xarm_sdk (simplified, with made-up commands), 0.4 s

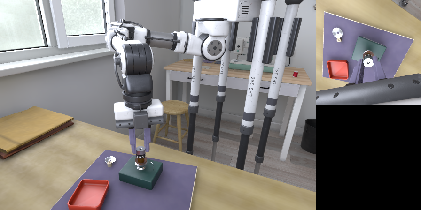R 718 148 102, -1 0 -100, -88 48 0, 22. Camera 973 508 399, -61 -70 -38, -75 66 0
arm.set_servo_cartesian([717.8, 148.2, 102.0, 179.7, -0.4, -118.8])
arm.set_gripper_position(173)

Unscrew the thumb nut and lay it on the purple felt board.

arm.set_servo_cartesian([718.8, 148.8, 102.0, 179.7, 0.6, -65.0])
arm.set_gripper_position(112)
